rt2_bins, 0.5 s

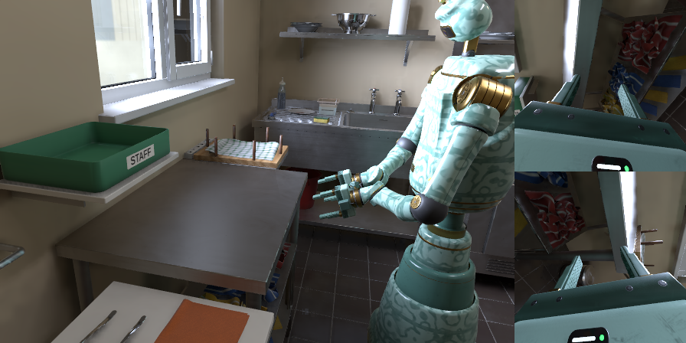R 452 -84 838, 93 1 -38, 38 -1 93, 70. L 454 76 836, 93 1 -38, -38 -1 -93, 70. Base. Camera 377 1332 1413, 23 -91 -34, -97 -25 3

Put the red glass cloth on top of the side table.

0 128 128 121 128 128 128 92 128 128 121 128 128 128 92 128 128 128
